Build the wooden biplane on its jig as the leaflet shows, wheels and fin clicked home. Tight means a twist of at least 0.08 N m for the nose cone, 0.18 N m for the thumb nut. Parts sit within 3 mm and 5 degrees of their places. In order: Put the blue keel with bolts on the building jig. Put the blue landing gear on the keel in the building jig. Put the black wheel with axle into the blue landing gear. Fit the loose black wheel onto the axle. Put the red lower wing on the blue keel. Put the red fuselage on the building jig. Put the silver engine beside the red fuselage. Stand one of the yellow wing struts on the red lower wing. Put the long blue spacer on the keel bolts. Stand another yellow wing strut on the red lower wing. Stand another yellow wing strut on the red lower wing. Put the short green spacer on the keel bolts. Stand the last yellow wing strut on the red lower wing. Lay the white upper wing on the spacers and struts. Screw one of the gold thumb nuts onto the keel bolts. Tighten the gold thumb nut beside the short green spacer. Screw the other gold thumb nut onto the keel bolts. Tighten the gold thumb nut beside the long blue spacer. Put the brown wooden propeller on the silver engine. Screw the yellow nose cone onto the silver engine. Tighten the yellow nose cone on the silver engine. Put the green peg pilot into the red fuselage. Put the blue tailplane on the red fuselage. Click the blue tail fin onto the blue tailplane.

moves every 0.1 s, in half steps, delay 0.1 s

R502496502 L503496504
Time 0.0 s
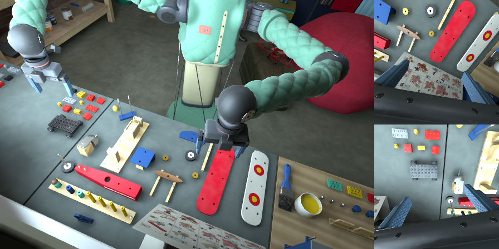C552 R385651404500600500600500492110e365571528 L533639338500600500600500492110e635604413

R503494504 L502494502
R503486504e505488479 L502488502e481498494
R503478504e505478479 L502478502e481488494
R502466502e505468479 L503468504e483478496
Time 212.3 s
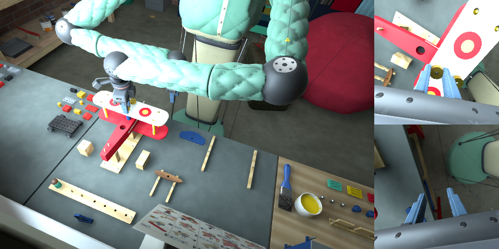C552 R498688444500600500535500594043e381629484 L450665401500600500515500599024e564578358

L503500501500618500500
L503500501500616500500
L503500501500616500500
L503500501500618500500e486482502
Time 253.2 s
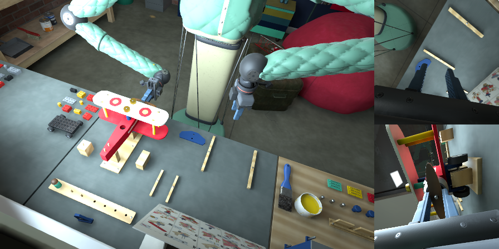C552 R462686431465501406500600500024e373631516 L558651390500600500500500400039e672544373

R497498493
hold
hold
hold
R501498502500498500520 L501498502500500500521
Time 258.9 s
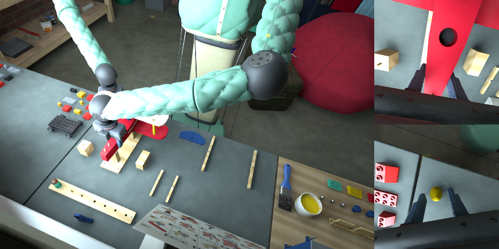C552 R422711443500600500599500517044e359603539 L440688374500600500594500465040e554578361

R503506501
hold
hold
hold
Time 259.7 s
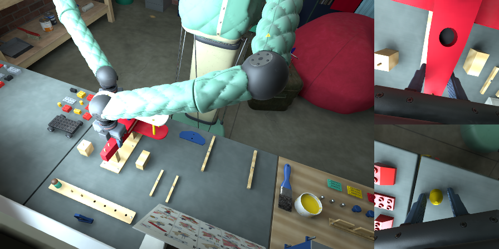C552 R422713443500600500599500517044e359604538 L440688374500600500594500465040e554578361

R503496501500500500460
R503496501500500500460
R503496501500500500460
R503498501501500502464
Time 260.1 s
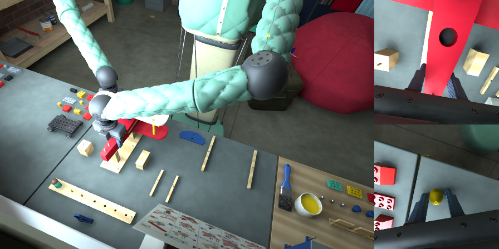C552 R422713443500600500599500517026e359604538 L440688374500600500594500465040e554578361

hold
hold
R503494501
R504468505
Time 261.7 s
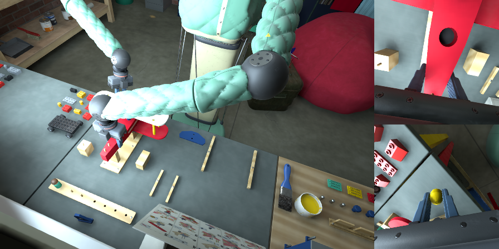C552 R429702449489595469573528562024e357597549 L440688374500600500594500465040e554578361

R519492514485468520500
R520492511485468522500e501502502
R520492511485468522500
R521492508486470523500
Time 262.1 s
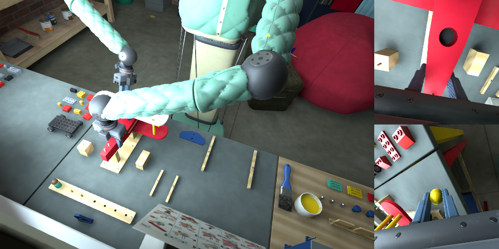C552 R433701451484589457552545572024e358597551 L440688374500600500594500465040e554578361

R524492509486470523500
R526494509485472526500
R526494509486472528500
R526492504486472528500
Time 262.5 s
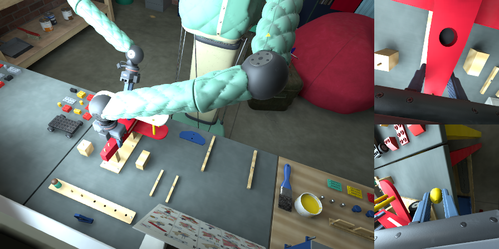C552 R437700453480581445528559576024e359599552 L440688374500600500594500465040e554578361

R528494503488472527500
R527494501489474529500
R527494501489476531500
R528492499489476531500
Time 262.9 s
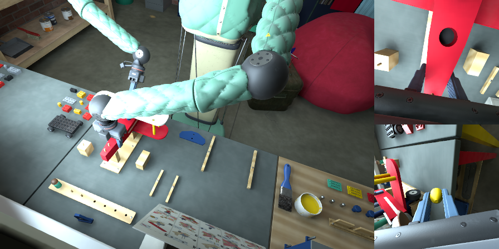C552 R442699453476571434500568573024e361604551 L440688374500600500594500465040e554578361

R528492499488476532500
R527490497488478533500e509528481
R526490495488480533500
R527488492489480535500
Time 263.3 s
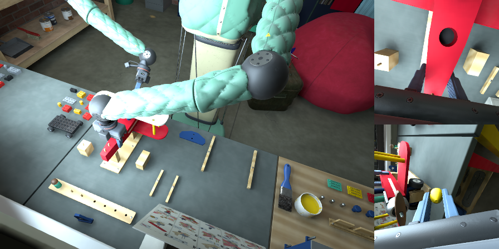C552 R447697452473560425473570566024e363611549 L440688374500600500594500465040e554578361

R524490494491480534500
R523488492491482534500
R523486492489484535500
R524484490490484537500
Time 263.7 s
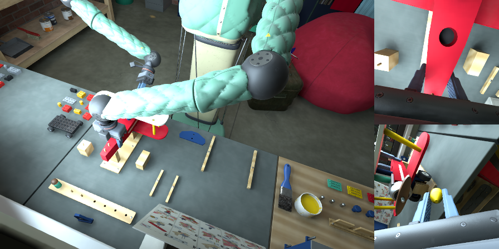C552 R452695451470548417448564556024e365617546 L440688374500600500594500465040e554578361

R521486489490486537500
R523484488491486539500e511526471
R523484488491488539500
R522482486491490539500
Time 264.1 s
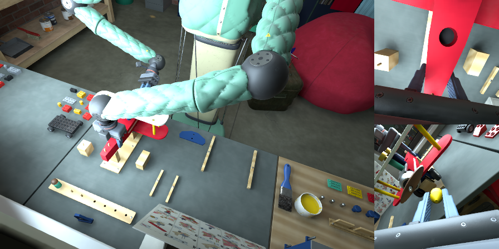C552 R455693448468535412429553547024e368623542 L440688374500600500594500465040e554578361

R523484488493492538500
R523482488493492538500
R523482488491492539500
R520484487492494541500
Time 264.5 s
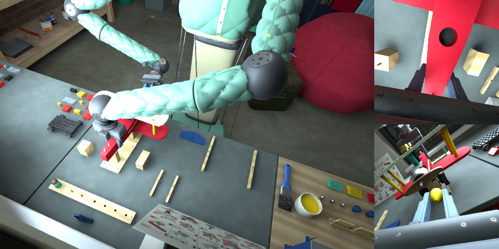C552 R460690445466520408413530539024e371629537 L440688374500600500594500465040e554578361

R519486489491496539500e511518471
R516486491493496538500e510514472
R513488490493498534500e507510475
R507488475495500524500
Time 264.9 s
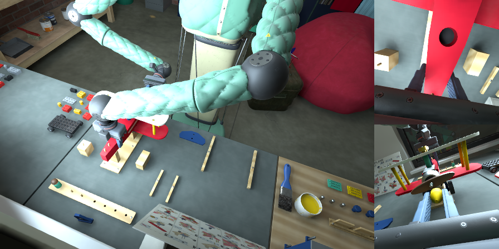C552 R463687443466505406406507534024e374633533 L440688374500600500594500465040e554578361

R504490459497500512500
R503494466
hold
hold
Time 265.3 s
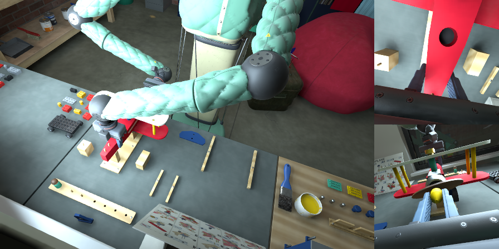C552 R463686436465500406406500535024e376635528 L440688374500600500594500465040e554578361

hold
hold
R500496496
R499496487
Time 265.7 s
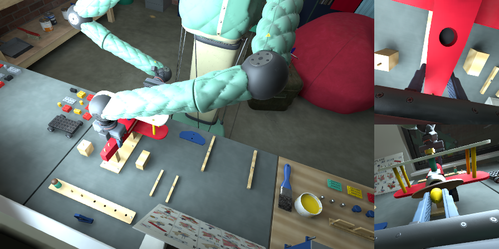C552 R463686436466501406406501534024e376635528 L440688374500600500594500465040e554578361

R498498486
R498498490
R499498494
hold
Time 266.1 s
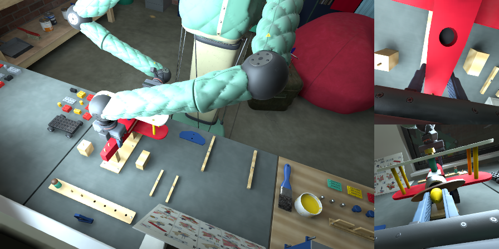C552 R463686434466501406406501534024e375635527 L440688374500600500594500465040e554578361

hold
hold
R501496497
R500496496499500498500
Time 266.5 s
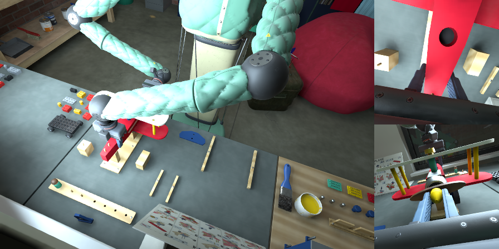C552 R463686433466501406406501534024e375635527 L440688374500600500594500465040e554578361

R500496496494500487500
R500496496487500471500e499498498
R500496496478500440500
R500496496468500411500e500502511
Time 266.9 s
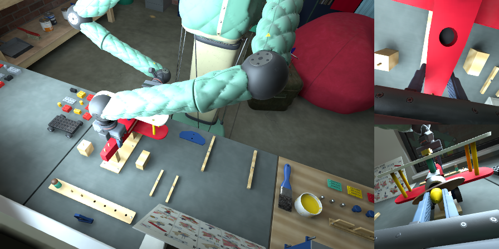C552 R462686433466500406407516534024e376635528 L440688374500600500594500465040e554578361

R501496497461500395500
R501496497459502391500e505508515
R500496496462502392500
R500496496461500390500e505504515
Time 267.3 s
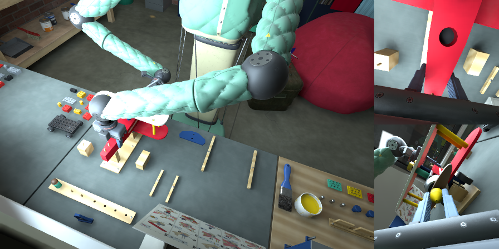C552 R462686433466500406444580521024e376637531 L440688374500600500594500465040e554578361

R500496496459500391500
R500496496459502391500e504504514
R500496496462500392500
R500496496462500392500e503502512
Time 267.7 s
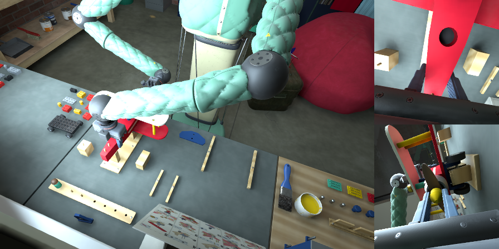C552 R462686433465500406507600498024e378638536 L440688374500600500594500465040e554578361

R500496496461500395500
R500496496460500393500e503506512
R500496496461500390500
R500496496461500390500e506504513
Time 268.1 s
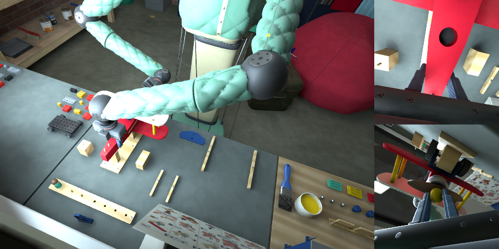C552 R462686433466500406578556472024e379640540 L440688374500600500594500465040e554578361

R500496496462500392500
R500496496461500390500e505502511
R500496496459502391500
R500496496459502391500e506506508
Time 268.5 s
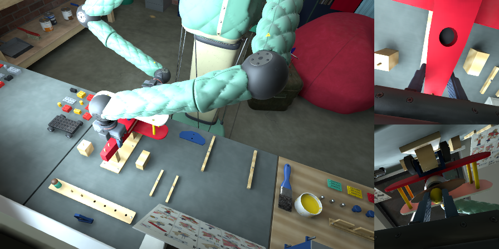C552 R462686433466501406592479466024e380641544 L440688374500600500594500465040e554578361

R500496496460500393500
R500496496464500402500e504502509
R500496496476500434500
hold
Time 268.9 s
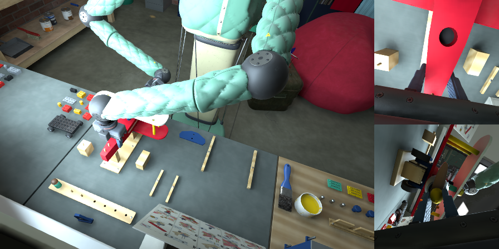C552 R462686433466500406553418480024e382642547 L440688374500600500594500465040e554578361

R500496496498500494500
hold
R500496496500500500511
R501496497502500506500
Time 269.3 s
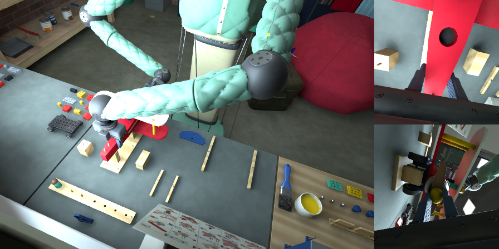C552 R462686433466500406548414482024e382642547 L440688374500600500594500465040e554578361

R501496497505500515500
R501496497514500542500
R503498501526500576500e492494482
R503498503536500598500
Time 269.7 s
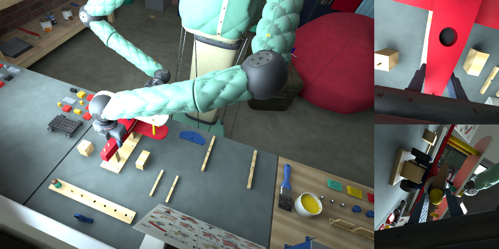C552 R462686432466500406565427476035e382642547 L440688374500600500594500465040e554578361

R503498501540500607500e490492476
R503496501541500609500
R503496501538500608500e490492476
R502498504538500608500
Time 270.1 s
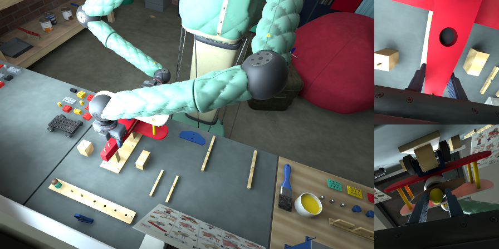C552 R462686432466501406594498466035e381641543 L440688374500600500594500465040e554578361

R503498501538500608500e489492474
R503498501539500605500
R503496501537500606500e491490475
R503498503538500608500
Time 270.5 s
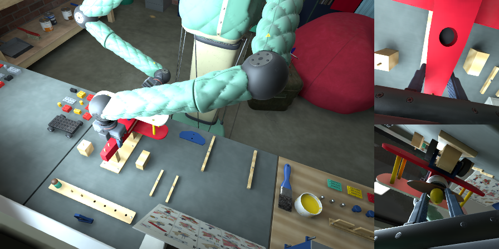C552 R462686432465501406566571476035e379640539 L440688374500600500594500465040e554578361

R503498501539500610500e491490475
R503498501541500609500
R502496499538500608500e491490475
R503498501539500610500
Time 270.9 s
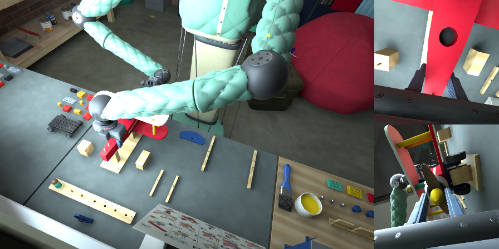C552 R462686432465501406497600502035e378638536 L440688374500600500594500465040e554578361

R503498501537500606500e491490474
R503498503539500605500
R503496501539500610500e491490474
R503496501538500608500
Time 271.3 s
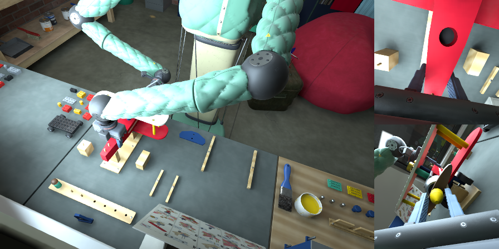C552 R462686433465500406436573524035e376637531 L440688374500600500594500465040e554578361

R501496502538500608500e492488473
R503498501539500605500
R503498501540500607500e492488471
R503498501538500608500
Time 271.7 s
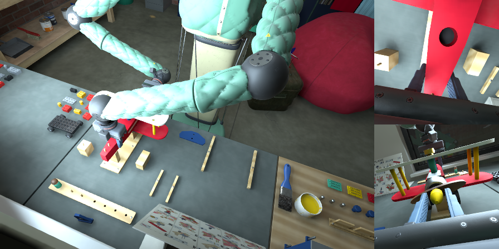C552 R462686433465501406407492535035e375635527 L440688374500600500594500465040e554578361

R503496501538498608500e492486471
R503498501537498606500
R503498501538500608500e494488470
R503498501539500610500
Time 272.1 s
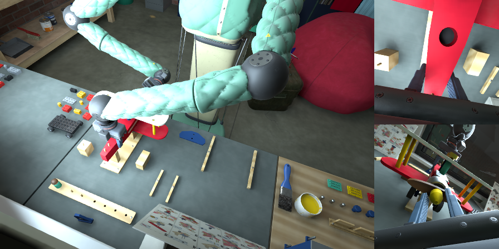C552 R462686433466500406441422521035e374633522 L440688374500600500594500465040e554578361

R503496501539500605500e495486467
R503498501531500580500
R503498501515500539500
R503498501503500512500
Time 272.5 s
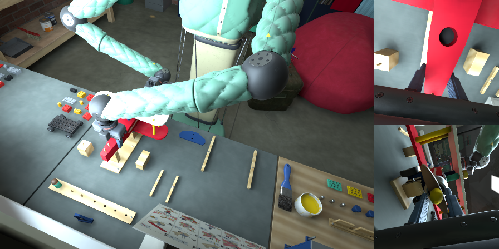C552 R462686433466501406500400499035e373631516 L440688374500600500594500465040e554578361

hold
hold
R503496501496500486465
R503496501489500470500
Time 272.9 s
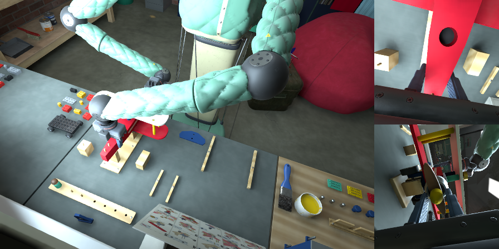C552 R462686433466500406501400499035e374631516 L440688374500600500594500465040e554578361

R501498502477500438500e498500512
R503496501468500411500
R503496501462500399500e501506522
R503496501461502395500
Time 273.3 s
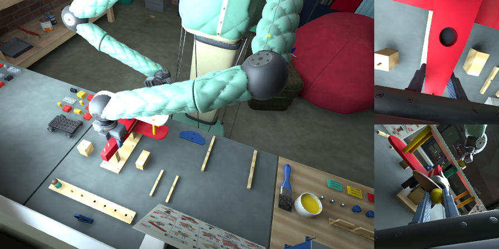C552 R462686433466501406463408513025e374632519 L440688374500600500594500465040e554578361

R503496501463500394500e502506521
R503496501462500392500
R503496501461500395500e504504520
R503496501460500393500
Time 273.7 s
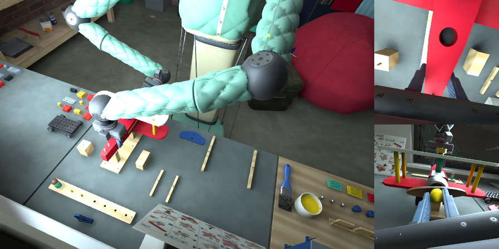C552 R462686433466501406412464532025e375634524 L440688374500600500594500465040e554578361

R503496501460500393500e504504518
R503498501460500393500
R503496501463500394500e503504516
R503496501463500394500
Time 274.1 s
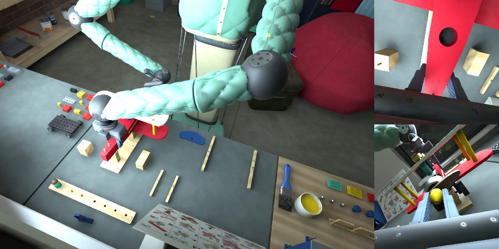C552 R462686433466500406415543531025e376636529 L440688374500600500594500465040e554578361

R503496501462500392500e503504516
R503496501460502393500
R503496501461502395500e504504514
R503496501463500394500
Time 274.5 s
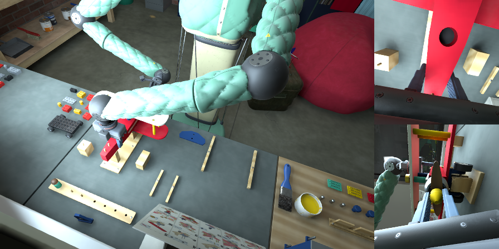C552 R462686432465500406479598508025e377638534 L440688374500600500594500465040e554578361

R503496501463500394500e502502514
R503498501461500395500
R503496501460500393500e504506514
R503496501463500394500
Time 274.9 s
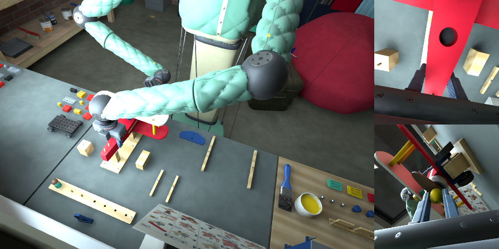C552 R462686432465500406551584481025e379639538 L440688374500600500594500465040e554578361

R503496501462500392500e504502514
R503496501460500393500
R503496501461500395500e504502514
R503496501461500395500
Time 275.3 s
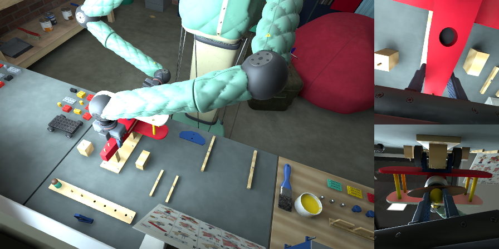C552 R462686432465500406592519466025e380640542 L440688374500600500594500465040e554578361

R503496501460500393500e503504512
R503496501460500393500
R503496501462500392500e505502511
R503496501463500400500
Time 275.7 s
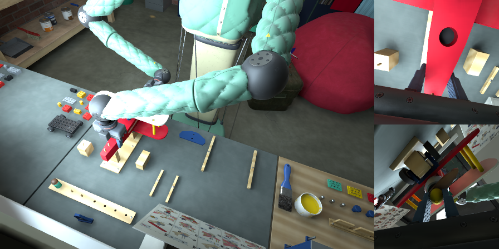C552 R462686432466500406576441472025e381642545 L440688374500600500594500465040e554578361

R501496502476500436500
hold
hold
R503496501
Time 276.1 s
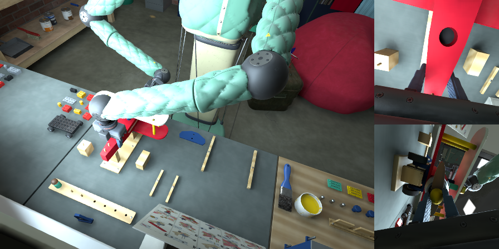C552 R462686432466501406548414482025e382642548 L440688374500600500594500465040e554578361

hold
hold
hold
R503494501
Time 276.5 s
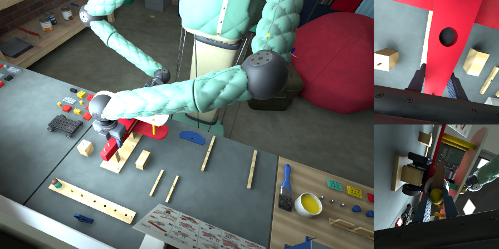C552 R462686432466501406548414482025e382642548 L440688374500600500594500465040e554578361

hold
hold
hold
R503496501502500510510
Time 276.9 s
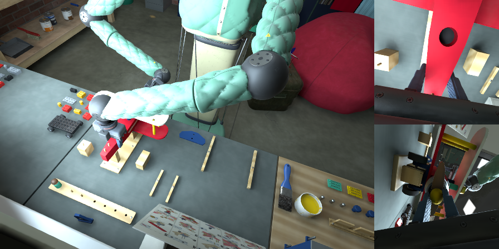C552 R462686432466501406548414482025e382642548 L440688374500600500594500465040e554578361

R503496501508500523500e494498487
R503496501520500557500
R503496501529500588500e491494480
R503498501537500606500
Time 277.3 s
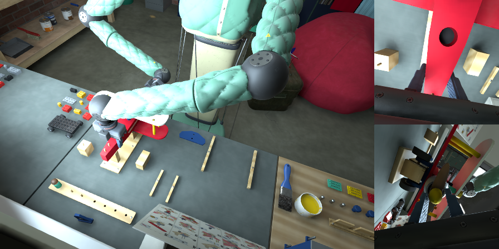C552 R462686432466501406569432474035e382642547 L440688374500600500594500465040e554578361

R503498501539500610500e491492475
R503498501538500608500
R501498502538500608500e490490476
R501498502540500607500
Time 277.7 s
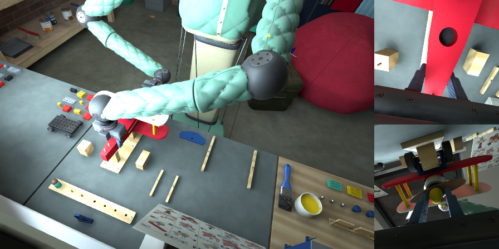C552 R462686432466500406594507466035e380641543 L440688374500600500594500465040e554578361

R502496499539500605500e491490475
R503498501539500610500
R503496501538500608500e491492475
R503498503537500606500
